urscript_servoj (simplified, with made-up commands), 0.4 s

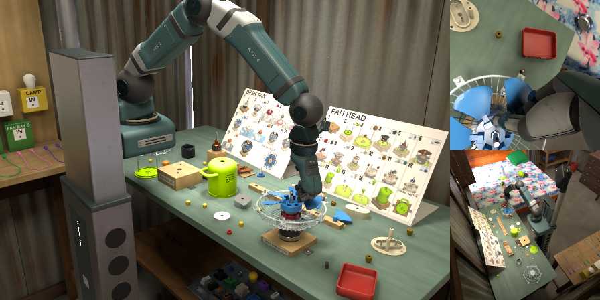R joints 72 44 91 46 31, 250 -483 159, 14 59 -80, -18 -78 -60, 0, tips 44 35 123, 21 41 116, 5 40 64. Torso joints 713. Base. Camera -470 -1103 615, 58 74 -33, 79 -62 0
servoj([1.2550, 0.7601, 1.5887, 0.7950, 0.5483])
rq_move(255)
set_thumb([0.044, 0.035, 0.123])
set_index([0.021, 0.041, 0.116])
set_middle([0.005, 0.040, 0.064])
set_torso([0.713])
set_base([0.000, 0.000, 0.0000])

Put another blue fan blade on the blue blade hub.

servoj([1.2559, 0.7608, 1.6042, 0.7784, 0.5722])
set_thumb([0.041, 0.038, 0.123])
set_index([0.020, 0.041, 0.116])
set_middle([0.006, 0.040, 0.064])
set_base([0.000, 0.000, -0.0001])
